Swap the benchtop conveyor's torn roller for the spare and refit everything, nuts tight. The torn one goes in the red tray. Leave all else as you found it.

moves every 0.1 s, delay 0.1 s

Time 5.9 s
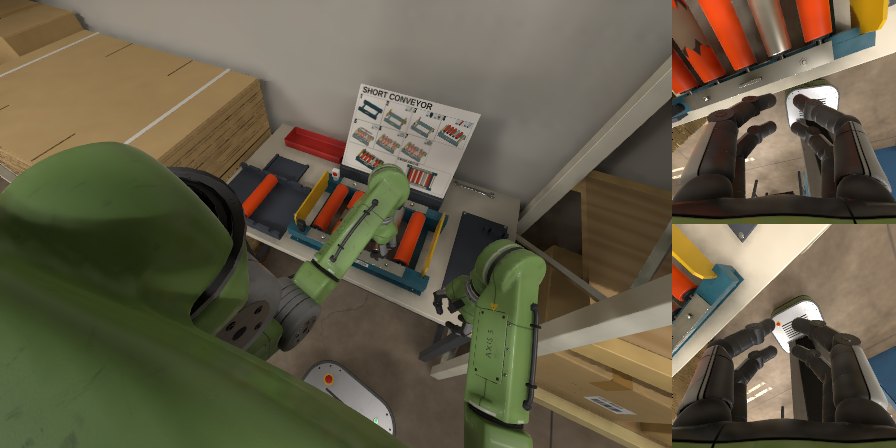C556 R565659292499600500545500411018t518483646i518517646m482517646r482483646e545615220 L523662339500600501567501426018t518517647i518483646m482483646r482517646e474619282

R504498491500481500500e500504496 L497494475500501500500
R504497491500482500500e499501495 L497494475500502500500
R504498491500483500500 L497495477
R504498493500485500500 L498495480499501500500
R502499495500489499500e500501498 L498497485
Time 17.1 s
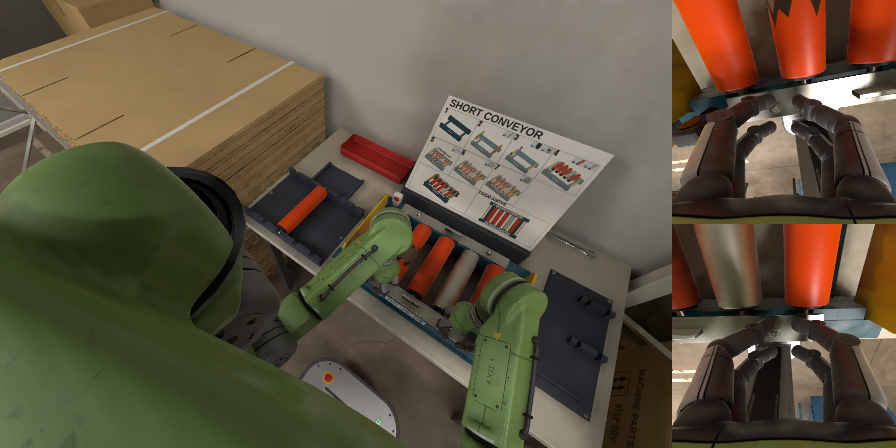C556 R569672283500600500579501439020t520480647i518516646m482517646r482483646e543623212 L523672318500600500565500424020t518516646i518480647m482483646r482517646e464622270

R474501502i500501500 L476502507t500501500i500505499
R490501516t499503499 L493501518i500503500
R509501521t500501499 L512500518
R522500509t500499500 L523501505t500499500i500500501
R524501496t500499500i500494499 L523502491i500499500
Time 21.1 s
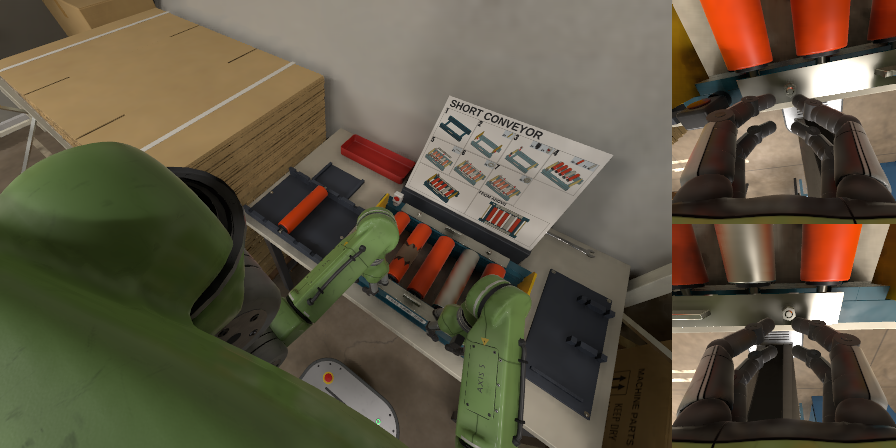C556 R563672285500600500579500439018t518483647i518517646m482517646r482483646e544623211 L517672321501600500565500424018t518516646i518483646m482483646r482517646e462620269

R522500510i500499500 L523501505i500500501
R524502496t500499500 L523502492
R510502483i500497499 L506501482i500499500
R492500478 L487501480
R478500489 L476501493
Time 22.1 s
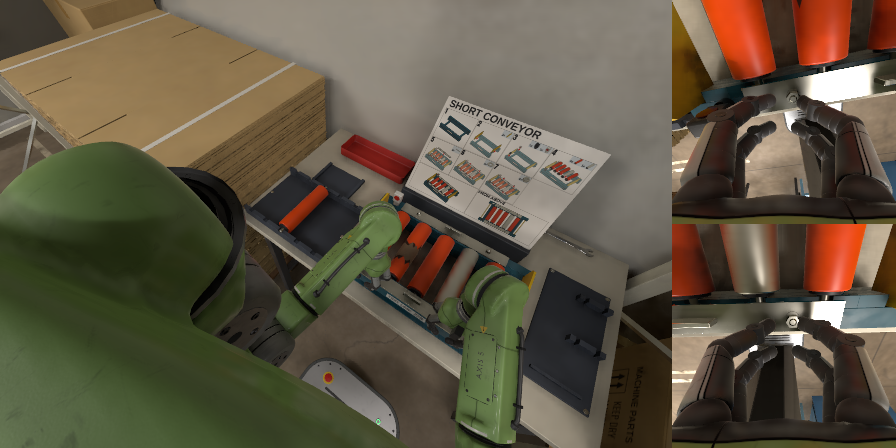C555 R566672289500600500579500439022t518484646i518522647m482517646r482483646e545623217 L521672325500600500564500423022t517521647i518483646m482483646r482517646e465620273

R511501483 L506501481t501497499
R492500479 L487500481
R477500489 L477500494t500501501
R473501502 L476501507
R489501516t499503499 L493501517i500503500
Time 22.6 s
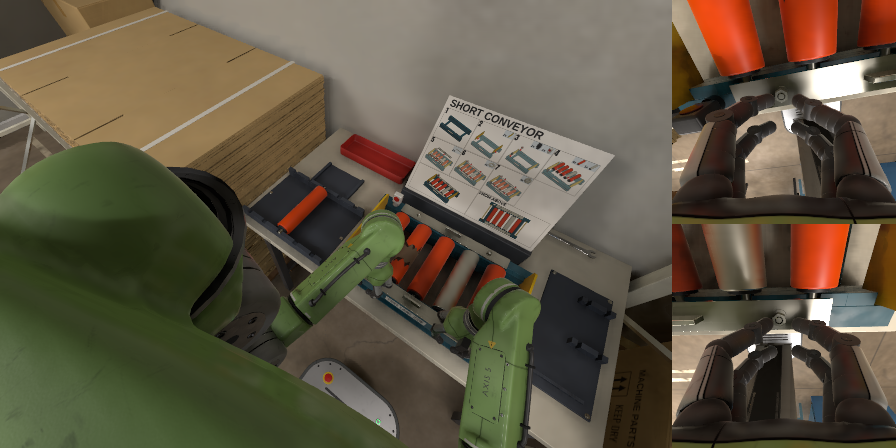C556 R565672282500600500579500439018t519482647i518517646m482517646r482483646e543622209 L518672318500600500564500424018t519516646i518483646m482483646r482517646e461618268

R509501521 L513501518i500501500
R523500510t500499500i500499500 L523501505i500500501
R525501497t500499500i500494499 L523502492i500499500
R511501483 L506501482t501498499
R492500479 L487501480
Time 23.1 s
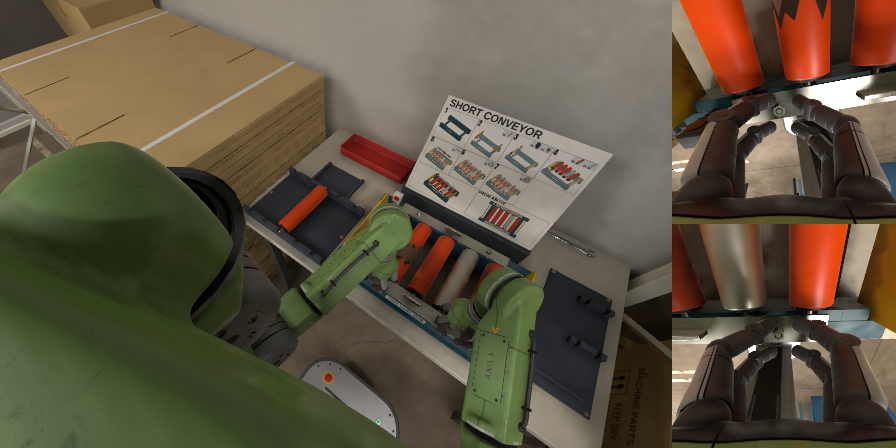C556 R570672285499600500579500439017t518483646i518516646m482517646r482483646e544622214 L524672320500600500564500424017t518516647i518483646m482483646r482517646e465618271

R477500489 L476501493
R473501502t499506499i500501500 L476501507t500501500
R489500516 L494501517i500502500
R509500521t500501500 L513501518
R523500509 L523501505
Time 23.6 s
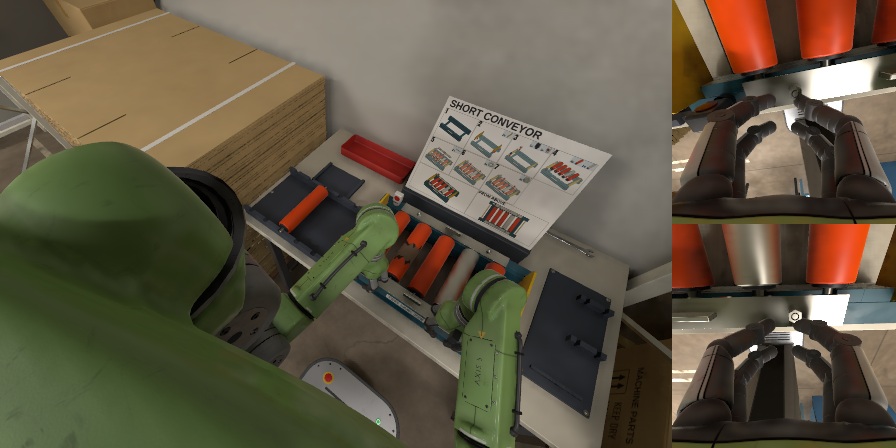C556 R564672287500600500579500439021t518484646i518520647m482517646r482483646e545623214 L519672323500600500564500423021t517519647i518483646m482483646r482517646e464618271

R525502496i500494499 L523502491t501495499
R510502483 L506501481
R491500479 L487500480
R477500489 L476501493
R474501502 L476501507t500501500
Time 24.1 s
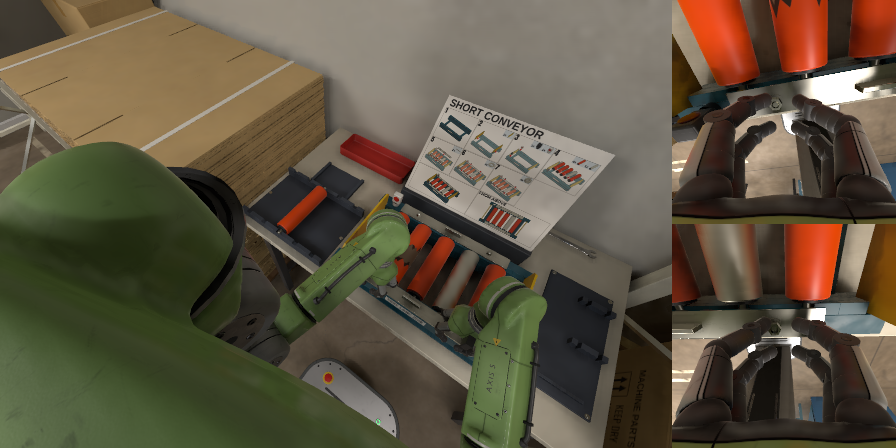C556 R567672281499600500579501439021t519479647i518516647m482517646r482483646e542622209 L520672317500600500564500424021t518516646i518479647m482483646r482517646e462617268

R490500516t499503499 L493501518
R509500521t500501500 L512501519
R522500509 L523501505
R525502496t500499500 L524502491t502495499
R514501487 L510501484t501497499
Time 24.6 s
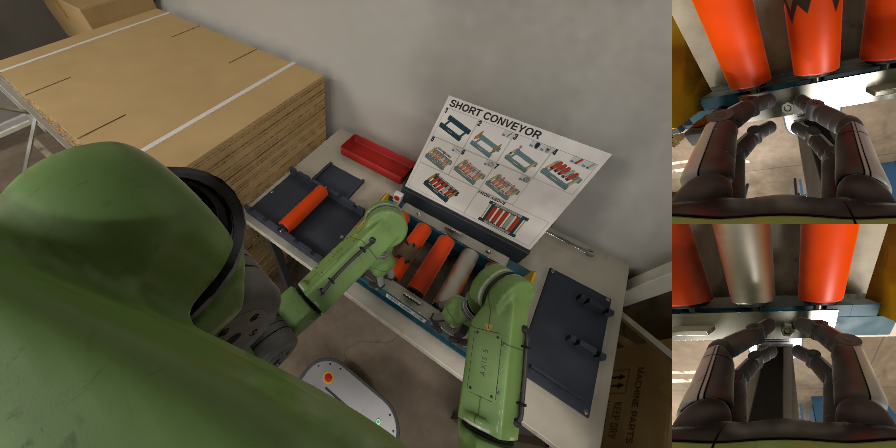C556 R568672287500600500579500439018t518484646i518517647m482517646r482483646e545622216 L523672323500600500564500423018t518517646i518483646m482483646r482517646e465617272

R499500486 L496500486t500499500
R488500493 L488500495t500500501i500499501
R485501500i500501500 L486501501t500501501
R490501501t499504499 L490501502i500503500
R497500501t500502500 L496501501
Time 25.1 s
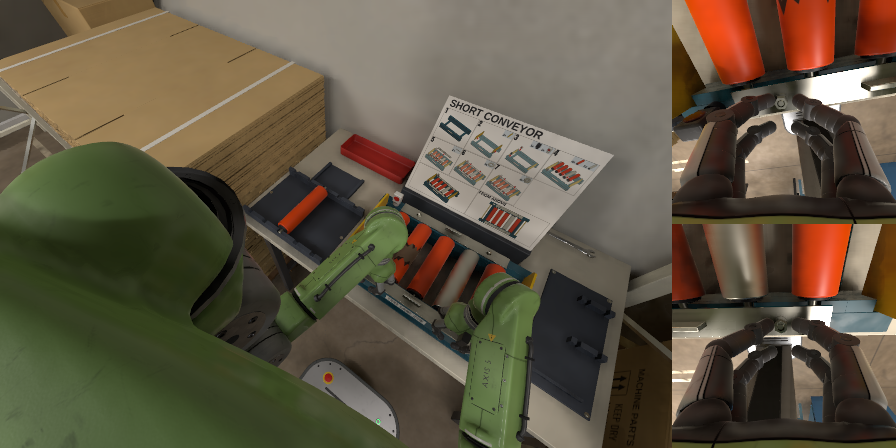C556 R567672285500600500579500439018t518483646i518516646m482517646r482483646e544622212 L521672320500600500564500424018t519516647i518483647m482483646r482517646e463617270

hold
Rt500500501
Rt500499500
Ri500501500 Lt499501500
L500501504i500499500
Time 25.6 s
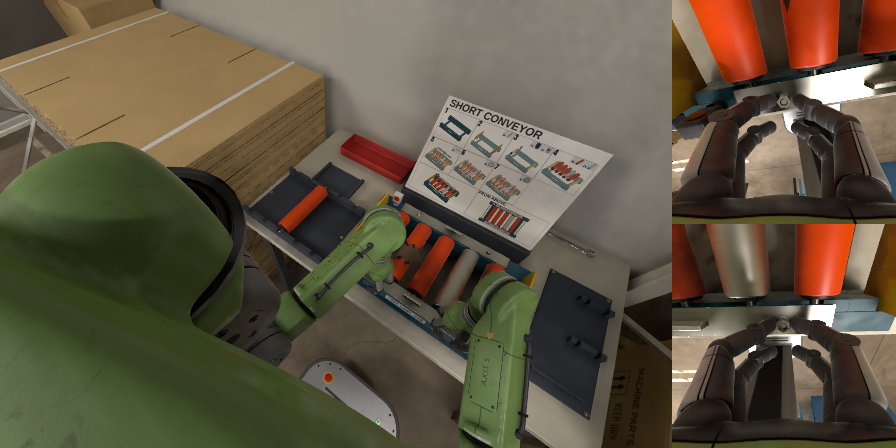C556 R567672285500600500579500439017t518484646i518516646m482517646r482483646e544622213 L521672321500600500564500424017t519517647i518484647m482483646r482517646e463617270

L500501512
L505501509
L512501494
Ri500501501 L509501482t501499500
Re500499500 L495501478t501500500e487505489
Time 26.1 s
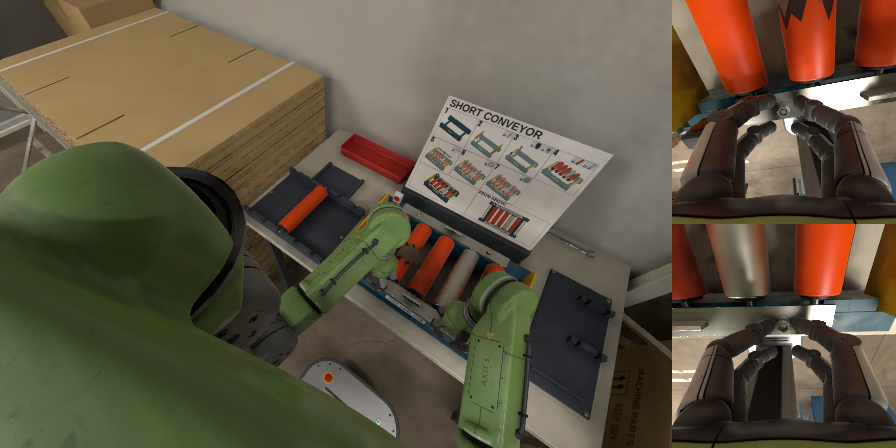C556 R566672285500600500579500439018t518483646i518517646m482517646r482483646e544622213 L524672321500600500565500424018t518517646i518483646m482483646r482517646e465617272

R499500499 L482501488e485506487
Re500499500 L476502503499500500500e492506491
L486502515i500506499
L504501520
L517501511
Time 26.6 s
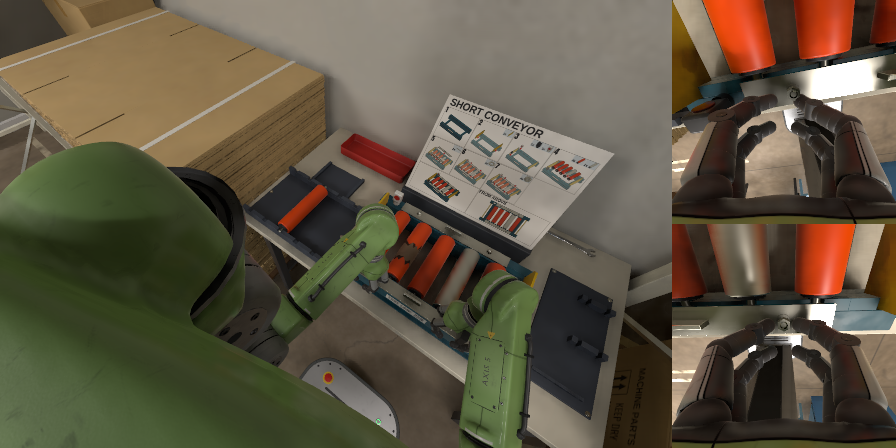C556 R567671285500600500579500439018t518483646i518517647m482517646r482483646e544621213 L518671322501600500564499424019t518519647i518485646m482483646r482517646e462618269

L523502497t501495499i500499501
L514502484t501495499
L496501478
L482501487i500499500
L475503502t500501500
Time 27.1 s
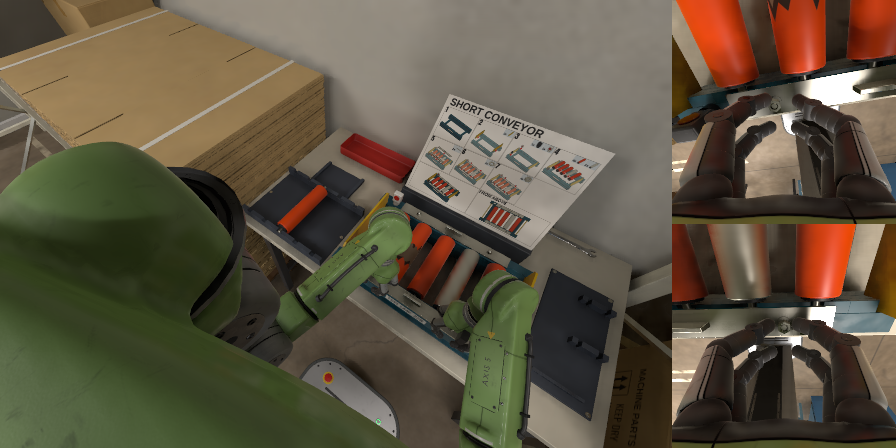C556 R566671285500600500579500439018t518483646i518517646m482517646r482483646e543621212 L522671318500600501565500424022t519516646i518478648m482483646r482517646e463617270

L485502515i500505499
L503501520
L518500511i500499501
L524502496
L516502485t500495499i500499500
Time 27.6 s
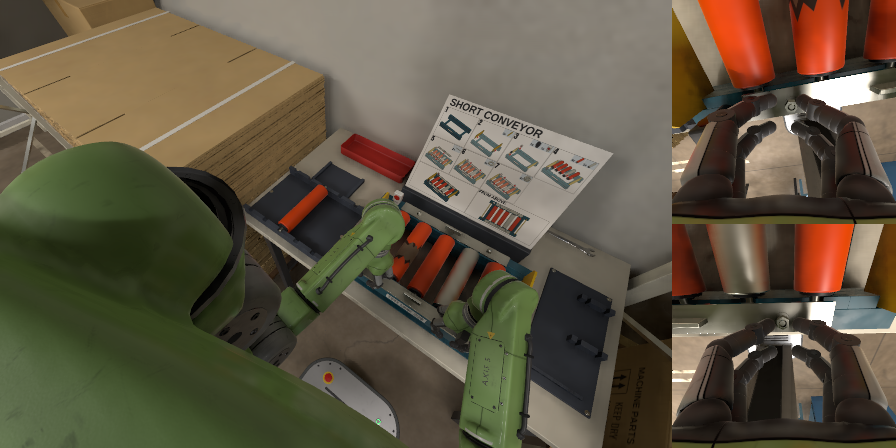C556 R566671285500600500579500439018t518483646i518517647m482517646r482483646e544621213 L522671324500600500564500424019t518518646i518484646m482483646r482517646e465617272

L503501483
L492501491
L487501500i500501500
L489502504t500501501i500504500
L494501503i500503500
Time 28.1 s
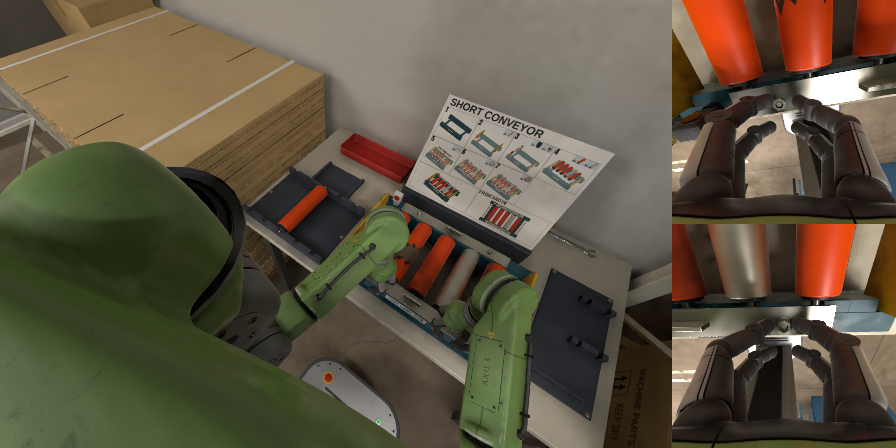C556 R566671285500600500579500439018t518483646i518517647m482517646r482483646e544621212 L521671320500600500565500424017t518516646i518483646m482483646r482517646e463617270

Li500501501
Li500500501
Ri500501500
Li500499500
R500500500 L499501498500499501500i500498500
R500499500t500504500i500496500m500496500r500504500 L498501498t500494500i500505500m500505500r500496500
Li500505500
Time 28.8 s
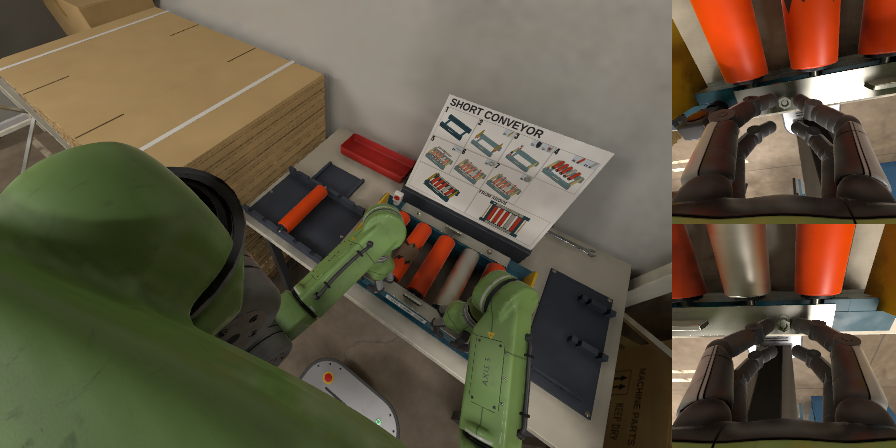C556 R566671285500600500579500439018t518483646i518517646m482517646r482483646e544621213 L521671321500600500565500424017t518517647i518484647m482483646r482517646e463617270

Rt500504500i500496500m500495500r500505500 Lt500494500m500505500r500495500
Rt500504500i500495500m500495500r500505500 Lt500499500i500501500m500505500r500495500
Rt500499500i500500501m500495500r500505500 Lm500505500r500495500
R500500500i500501500m500495500r500505500 Lm500505500r500495500
Rm500495500r500505500 Lm500505500r500495500
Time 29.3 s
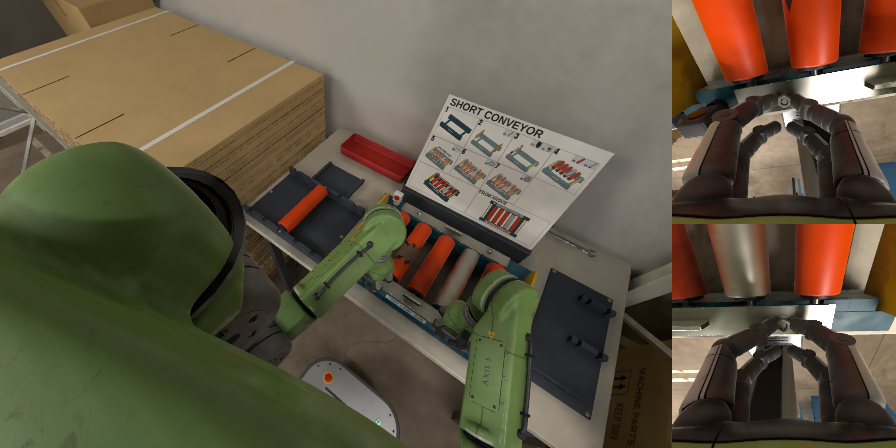C556 R566671285500600500579500439011t518487647i518513647m482510647r482490647e544621213 L520671321500600500565500424011t518513647i518487647m482490647r482510647e463616270

Rt500501500i500498499m500497500r500503500 Lt500498499i500502499m500502500r500497500
Rt500506498i500490497m500494497r500506497 Lt500493497i500509496m500507496r500493496
Rt500511496i500483494m500486493r500514493 Lt500488495i500516493m500514493r500487493
Rt500514494i500479491m500482490r500518490 Lt500485494i500521491m500518490r500482490
Rt500514494 Lt500485494i500520491
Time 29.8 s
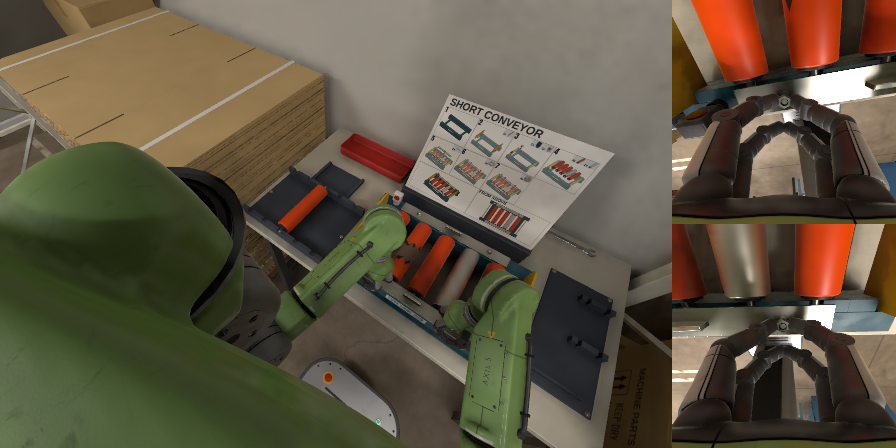C556 R566671285500600500579500439009t518487646i518511646m482506646r482494646e543621213 L520671321500600500565500424009t518512646i518488646m482494646r482506646e463617270

R500499500500499500500t500514494m500483491r500517491 L499500499500498500500
R500498500500497500500 L499499499500496500500
R500498499500495500500 L500499499500494500500
R500498499500494499500 L500498499500494500500
R500496499500495499500 L500497499500495500500
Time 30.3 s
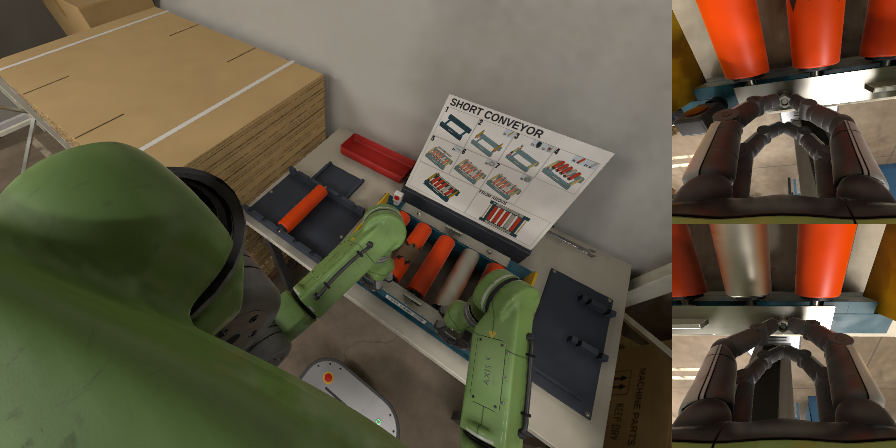C556 R567671285500600500581500442008t518487646i518511646m482505646r482495646e543621213 L520671320500600500569500427008t519512647i518488646m482495645r482506645e463616270

R500494499500497500500 L499494499
R502493502 L501492502
R505491507 L505490507500499500500
R512491517500501500500 L514491517
R521494529 L523494529500498500500
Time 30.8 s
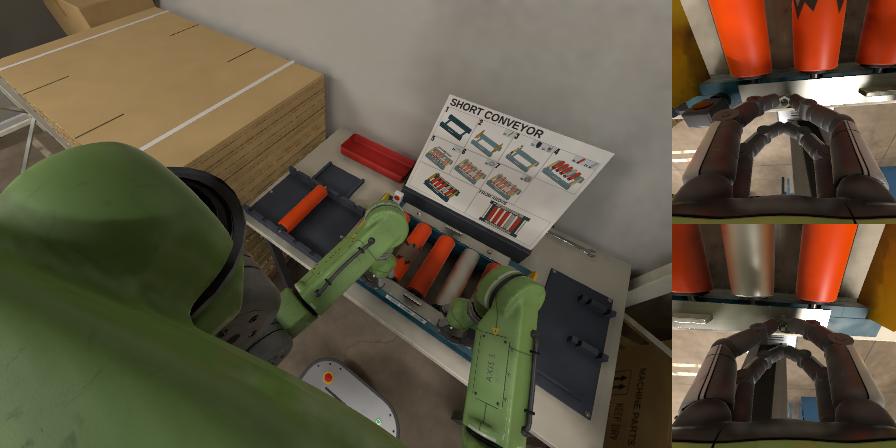C556 R568668286500600500584500446008t518487646i518511646m482505646r482495646e544619215 L521668322500600500572500431008t518512647i518488646m482495645r482506645e465615271

R529498538500502500500 L530498538500498500500
R533499544501502500500 L533499543500497500500
R534500546501503500500 L534499544501497500500
R534499546501503499500 L535499544501497499500
R533499545 L535499544501497499500
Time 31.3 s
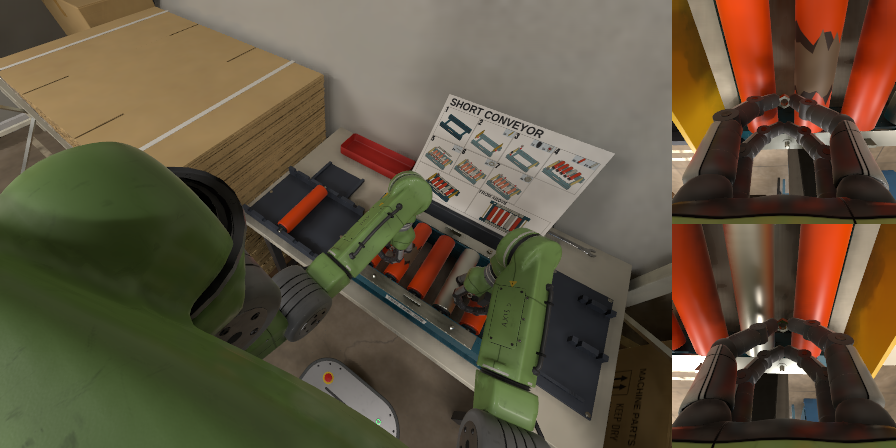C556 R582666305499600499582500443008t518487646i518511646m482505646r482495646e553616235 L536667340499600499575500434008t518512647i518488646m482495645r482506645e481612287

R532499544501502499500 L534499544501497499500
R532499542 L533499544502497499500
R531499541502502499500 L532499542
R526499535502502499500 L527499535502498499500
R519499525502502500500 L520499524
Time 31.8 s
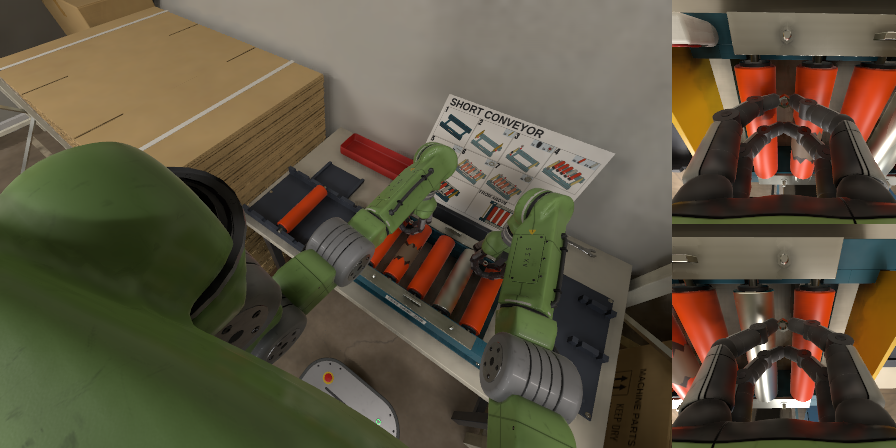C556 R599666327500600498580499440008t518487646i518511646m482505646r482495646e566609258 L554667362499600498578500438008t518512647i518488646m482495645r482506645e500605307

R511499513 L511499513
R503499504
hold
R498499498501500499500 L499499498
hold
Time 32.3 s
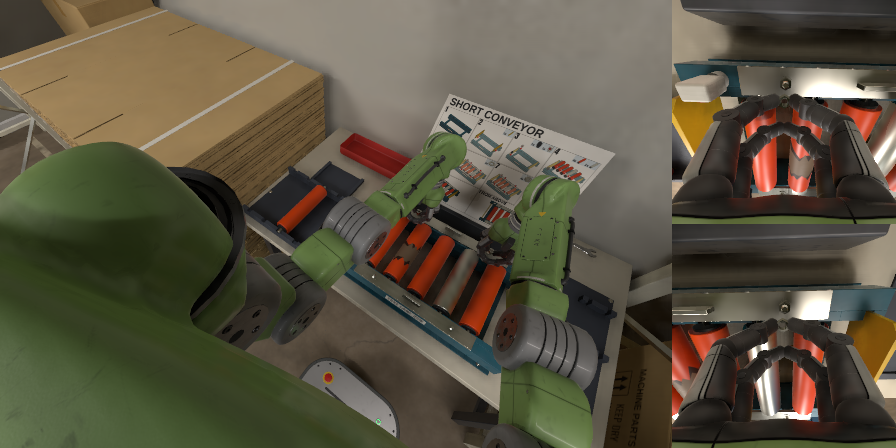C556 R604666334499600500579500439008t518487646i518511646m482505646r482495646e570605265 L559667369499600500579500439008t518512647i518488646m482495645r482506645e506601313

hold
hold
hold
R500499500 L499499499
L499499499
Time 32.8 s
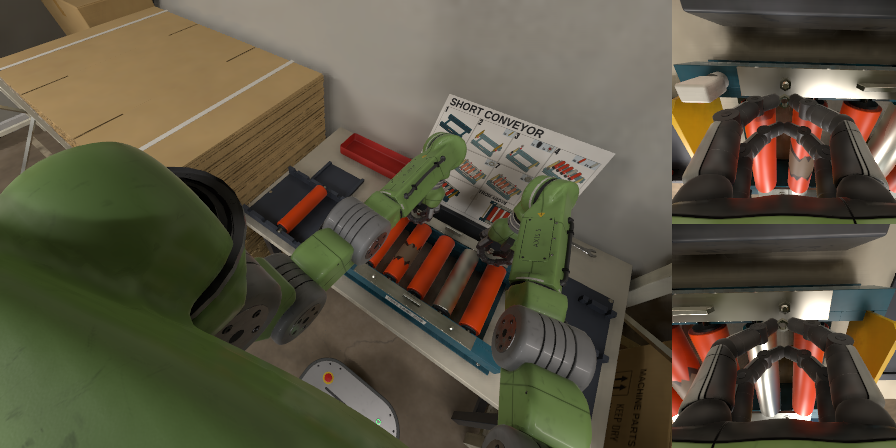C556 R604667334500600500579500439008t518487646i518511646m482505646r482495646e569605265 L559667369500600500579500439008t518512647i518488646m482495645r482506645e506601313

hold
hold
hold
R501501500e503492504 L501500501e504492505
R504503502e504491506 L503501503e505491507
R506504503 L505502505
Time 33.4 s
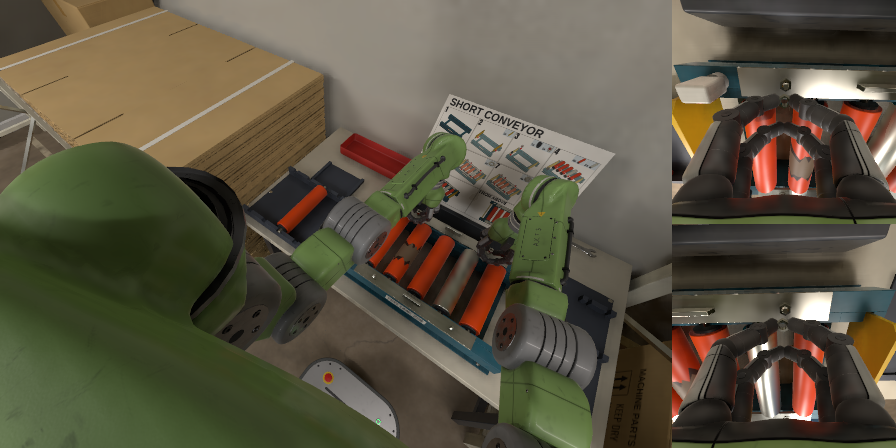C556 R605667335500600500579500439008t518487646i518511646m482505646r482495646e570604266 L560668370499600500579500439008t518512647i518488646m482495645r482506645e506601314

R505505503 L504505504
R503503502 L503503503
R500504500 L501503500
R499504499 L499503499
R499503498 L499502499
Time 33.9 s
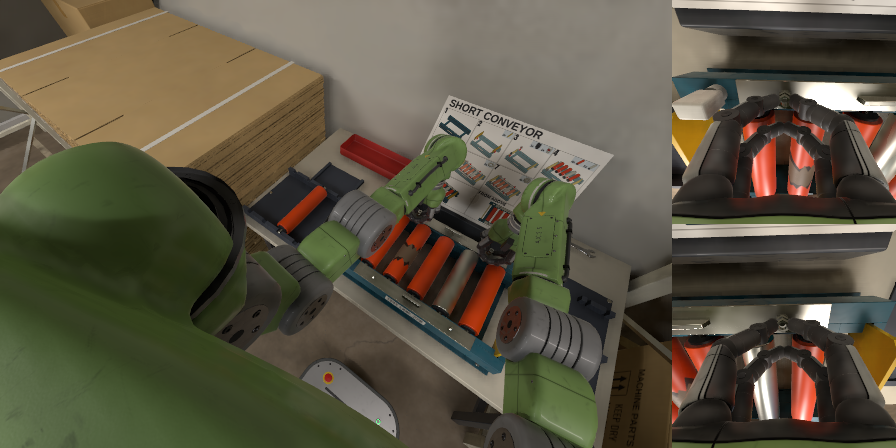C556 R607671337500600500579500439008t518487646i518511646m482505646r482495646e571603267 L561671372499600500579500439008t518512647i518488646m482495645r482506645e508600316

R499502498 L499503499
R499501499
hold
hold
Rt500510495i500485493m500487493r500513493 L499500499t500489495i500515494m500513494r500487494
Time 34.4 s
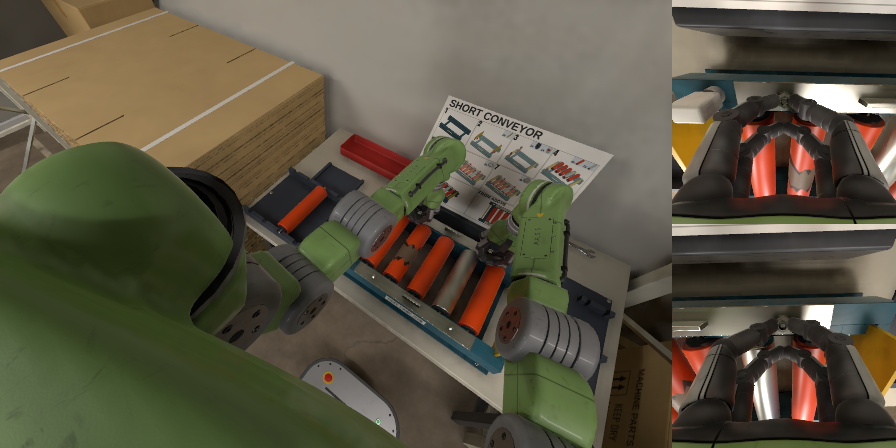C556 R607672337500600500579500439007t518488646i518511646m482505646r482495646e572604268 L562672372500600500579500439007t518512647i518488646m482495645r482506645e508600317

Rt500503499i500495498m500495498r500505498 Lt500496498i500505498m500504498r500496498
Rt500499500i500501500m500501500r500499500 Lt500501500i500499500m500499500r500501500
Rt500499500i500501500m500501500r500499500 Lt500501500i500499500m500499500r500501500
Rt500498500i500502500m500502500r500498500 Lt500502500i500499500m500498500r500502500
Rt500498500i500502500m500502500r500498500 Lt500502500i500498500m500498500r500502500
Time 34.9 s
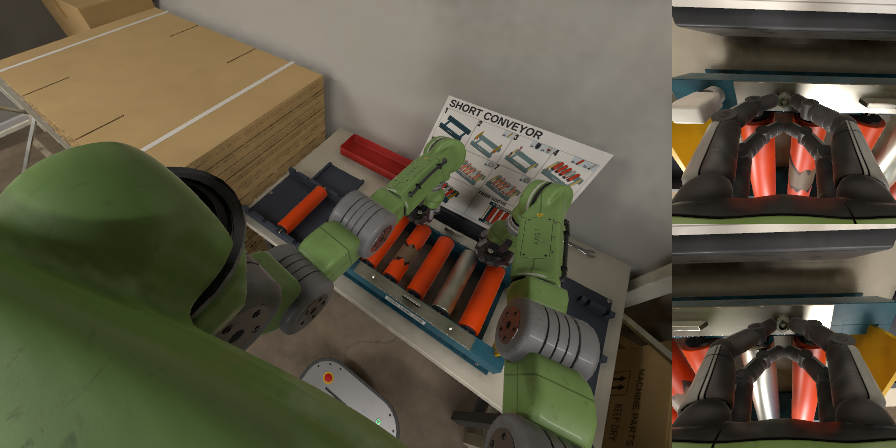C556 R607672337500600500579500439011t518486646i518513647m482507646r482493646e572604268 L562672372500600500579500439011t518514647i518486647m482493646r482508646e508600316

Rt500498500i500502500 Lt500503500i500497500m500497500r500503500
Ri500502500 Lt500503500
Rt500501500i500502500 Li500500499
Rt500502500i500501500 Li500502500
hold
R500497499 L499496499t500499500i500501500
R499494498 L499492498t500498500m500496500r500503500
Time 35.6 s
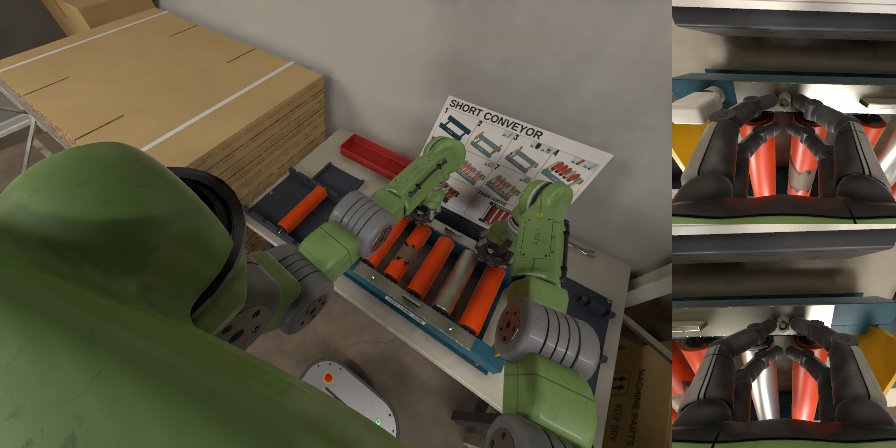C556 R607672337500600500579500439014t518485646i518515646m482509646r482491646e571604267 L562672372500600500579500439016t518517647i518485646m482490646r482511646e508600316

R498488498500501500500 L499487497i500499500r500504500
R495485496500503500500m500502500r500498500 L498485495m500496501
R486485491500510500500m500505500r500495500 L496486490r500502501
R474490485500518500500t500499500i500501500m500506500r500494500 L494491485t500502500i500497501m500496501r500504501
R461494478499528500500 L492496478t500508500i500492500m500491500r500509500
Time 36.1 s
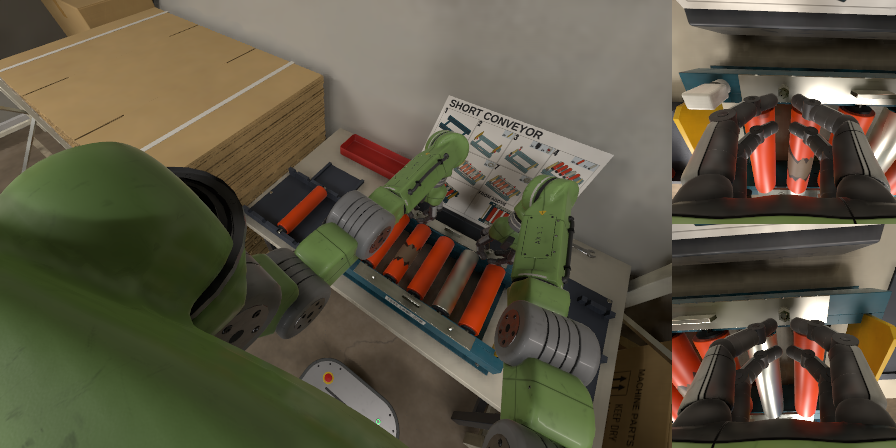C556 R604667335500600501575500434014t518485646i518515646m482511646r482489646e570604265 L561666370500600500579500439015t518515647i518485646m482486647r482514646e507599314

R452497474499535500500 L491498475499500500500t500513500i500487500m500486500r500514500e490510484
R448499472499538501500 L490500474t500516500i500483500m500483500r500517500
R448500472499538501500 L490500474
R448501472499539501500 L491501474
R448501471499539501500 L492500474
